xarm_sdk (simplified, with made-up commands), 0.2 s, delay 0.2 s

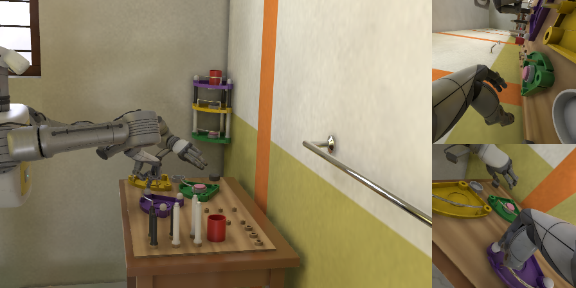R 528 172 66, 2 1 -100, 97 25 2, 0, tips 22 48 87, 19 49 134, 6 47 80, -11 43 72. L 752 333 90, 75 -31 -58, 5 90 -43, 64, tips 12 -11 134, 26 -91 136, 7 -90 136, -11 -43 72. Base. Camera 364 -1765 663, 20 95 -22, 98 -20 3
right.set_servo_cartesian([528.4, 171.9, 66.4, 178.9, -0.3, 104.6])
right.set_gripper_position(0)
right.move_thumb(22.5, 47.5, 86.7)
right.move_index(19.1, 49.5, 133.7)
right.move_middle(6.5, 47.1, 80.4)
right.move_ring(-11.0, 43.4, 71.7)
left.set_servo_cartesian([752.4, 333.5, 90.5, -143.8, 44.0, -156.1])
left.set_gripper_position(521)
left.move_thumb(12.0, -10.8, 134.2)
left.move_index(26.0, -90.7, 135.9)
left.move_middle(6.8, -90.4, 136.0)
left.move_ring(-10.8, -43.0, 71.7)
base.move(0.0, 0.0, 0.0)

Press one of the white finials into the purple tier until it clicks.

right.set_servo_cartesian([529.7, 169.0, 81.2, 179.8, 0.0, 104.8])
right.move_thumb(22.6, 47.6, 86.9)
right.move_index(18.7, 52.0, 134.3)
right.move_middle(6.3, 46.9, 79.8)
right.move_ring(-11.0, 43.1, 72.1)
left.set_servo_cartesian([753.5, 334.2, 89.5, -143.7, 43.9, -156.1])
left.set_gripper_position(523)
left.move_thumb(12.4, -10.3, 134.2)
left.move_index(26.0, -90.8, 135.9)
left.move_middle(6.8, -90.5, 136.0)
left.move_ring(-10.8, -43.0, 71.6)
base.move(-0.1, 0.1, 0.0)
